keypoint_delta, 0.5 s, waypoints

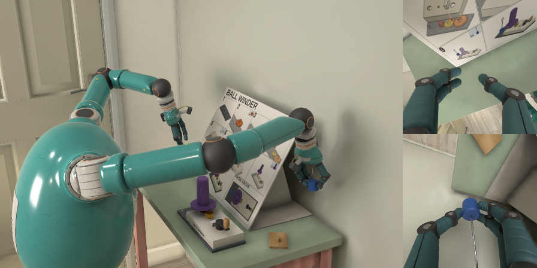R 331 648 1355, 25 95 21, -69 3 72, 21, tips 0 -19 145, 12 21 147, -12 16 146. L -96 653 1782, 28 95 14, -10 17 -98, 31, tips 0 25 146, 12 -23 147, -12 -23 147. Base. Camera 1722, -1 33 94, 100 3 0

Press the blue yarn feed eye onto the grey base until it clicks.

R460445490495498512502507465t500522490i500480492m500484493 L500500500500499504499500495t500499500i500500500m500499500 B500500500
